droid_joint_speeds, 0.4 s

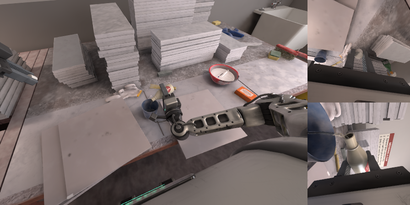R joints 34 49 -89 114 -59 -81 14, 457 -201 918, 100 -8 5, -4 13 99, 41. L joints 61 42 -34 102 68 -106 150, 508 230 1077, 32 -19 -93, 90 35 25, 21. Torso joints 444. Base. Head -21 52. Camera 111 -27 1310, 58 -22 -78, -35 -94 0

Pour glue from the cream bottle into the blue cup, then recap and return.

[0.00, 0.00, 0.00, 0.00, 0.00, 0.00, 0.00, 0.69, 0.00, 0.00, 0.00, 0.00, 0.00, 0.00, 0.00, 1.00, 0.000, 0.000, 0.000, 0.000, 0.00, 0.00]
